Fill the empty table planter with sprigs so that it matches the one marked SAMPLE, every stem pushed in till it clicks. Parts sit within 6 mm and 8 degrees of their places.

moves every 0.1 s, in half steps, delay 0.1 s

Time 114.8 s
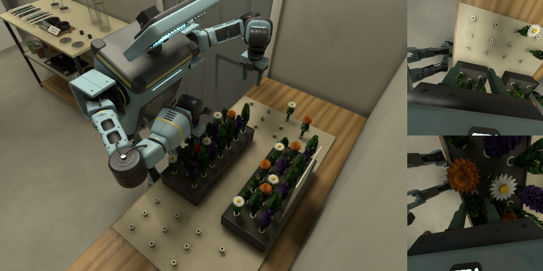C548 R488718431500600500579500439040e445667367 L554691500500600500580500439060e558660574

R500500500
hold
R500502500
R500510500
R500520500
R500522500
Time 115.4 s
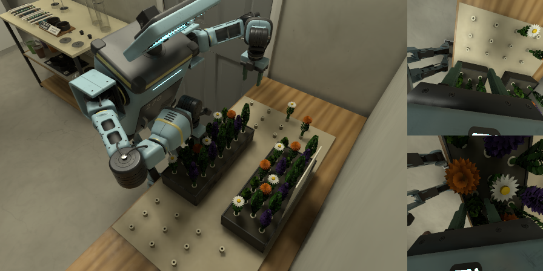C548 R488720431500600500579500439040e445667367 L554691500500600500580500439060e558660574

R500520500
R500516500
R499516498500500500510
R499512498
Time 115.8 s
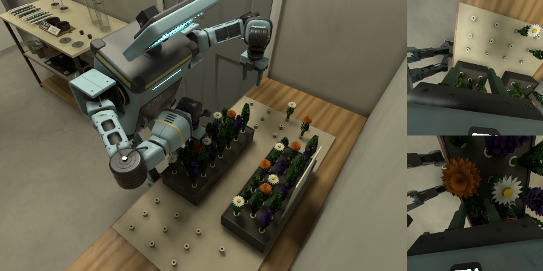C548 R488721431501600500579500439042e445669367 L553691500500600500579500439060e558660574

R500502500
R502494499
R502490499
R500486497
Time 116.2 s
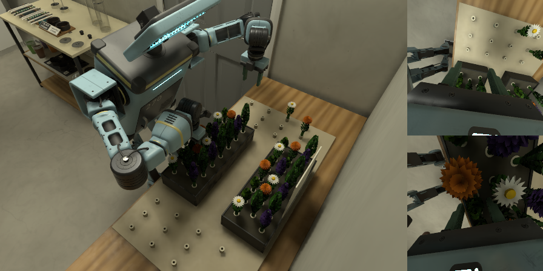C548 R488722431500600500580500439050e445670367 L554691500500600500580500439060e558660574

R500480497
R497464500
R492444499
R477426493e484452495
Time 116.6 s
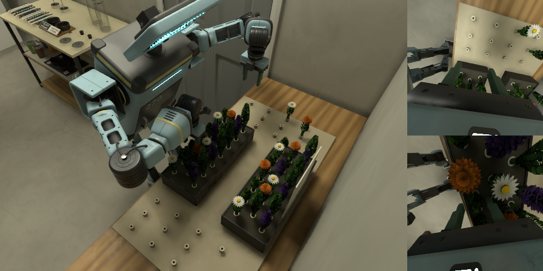C548 R487716431500600500580500439051e445667367 L554691500500600500580500439060e558660574

R462418484e465446487
R452422467
R447430447
R446446430
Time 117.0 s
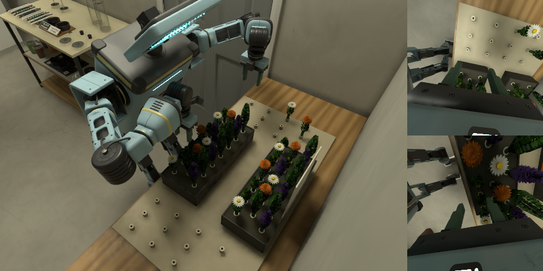C548 R479700426501600500580500439051e437657364 L554691500500600500579500439060e558660574

R451460419498500501509
R456470410
R461476404e395508485
R466484403501500502500e404512493
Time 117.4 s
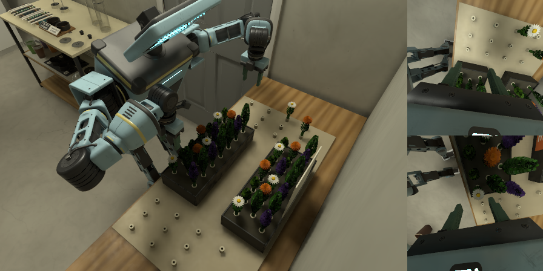C548 R468691408501600500579500439060e416656358 L554691500500600500580500439060e558660574

R468486403e413512499
R467490402
R467494404
R471498414
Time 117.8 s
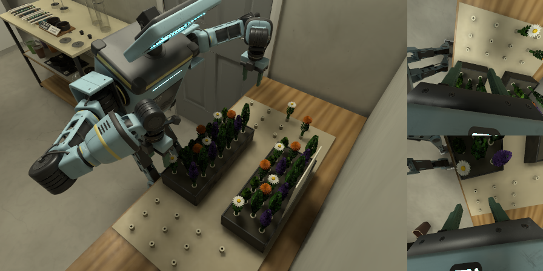C548 R461689387500600501579500439060e397659358 L554691500500600500579500439060e558660574

R476506430
R485512454
R490514475
R497512490
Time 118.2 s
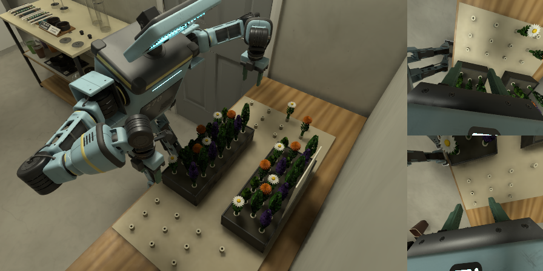C548 R456690374500600500579500439060e387662359 L554691500500600500580500439060e558660574

hold
hold
hold
hold
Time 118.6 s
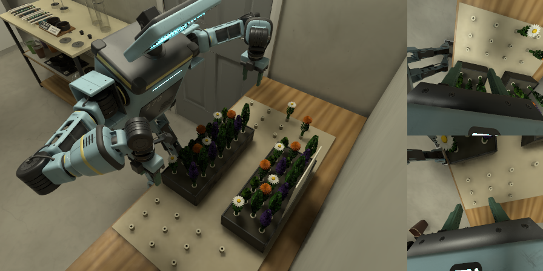C548 R456691373500600500579500439060e386663359 L554691500500600500580500439060e558660574

hold
hold
hold
hold
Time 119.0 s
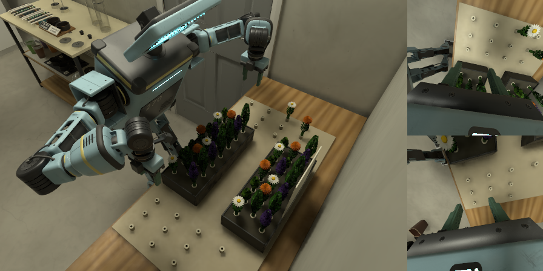C548 R456691373500600500579500439060e386663359 L554691500500600500580500439060e558660574

hold
hold
hold
hold
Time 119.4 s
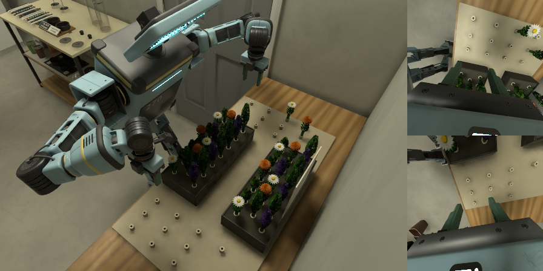C548 R456691373500600500579500439060e386663359 L554691500500600500579500439060e558660574

done
